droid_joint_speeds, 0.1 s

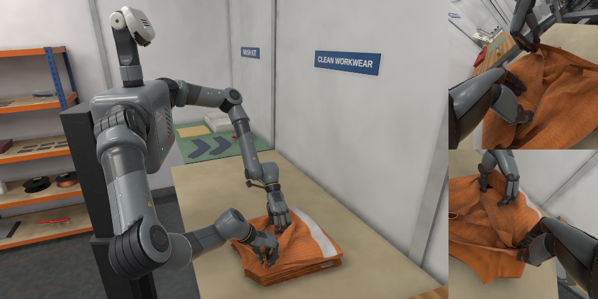R joints 21 58 -77 111 -12 -44 83, 439 -133 91, 6 1 -100, 95 29 6, 2, tips 15 34 125, 24 51 125, 6 54 126, -13 48 121. L joints 69 43 -113 94 76 -4 -4, 498 42 84, 0 -4 -100, -27 96 -4, 47, tips 17 -15 124, 26 -79 125, 6 -78 124, -15 -78 121. Torso joints 845. Base. Camera 358 -856 791, -4 92 -38, 100 2 -6

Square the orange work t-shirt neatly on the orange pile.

[0.00, 0.00, 0.00, 0.00, 0.00, -0.01, 0.00, 1.00, 0.000, 0.000, 0.000, 0.000, 0.000, 0.000, 0.000, 0.000, 0.000, 0.000, 0.000, 0.000, -0.07, 0.03, 0.10, 0.02, -0.12, -0.08, 0.05, 0.52, 0.000, 0.000, 0.000, 0.000, 0.000, 0.000, 0.000, 0.000, 0.000, 0.000, 0.000, 0.000, 0.000, 0.000, 0.000, 0.00]
